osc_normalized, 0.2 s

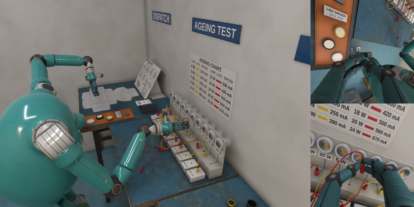R 660 -212 198, 98 -18 -9, -13 -91 39, 5, tips 0 -11 145, 12 10 146, -12 12 147. L 360 395 230, -2 -51 -86, -3 -86 51, 0, tips 0 5 144, 12 -3 146, -12 -3 146. Base. Camera 36 -984 824, 44 78 -45, 86 -51 -3

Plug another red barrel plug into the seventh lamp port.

[0.133, 0.003, -0.223, 0.240, -0.127, -0.031, 1.00, 0.000, 0.000, 0.000, 0.000, 0.000, 0.000, 0.000, 0.000, 0.000, 0.000, 0.000, 0.000, 0.000, 0.000, 0.000, 0.99, 0.000, 0.000, 0.000, 0.000, 0.000, 0.000, 0.000, 0.000, 0.000, 0.000, 0.000, 0.000]
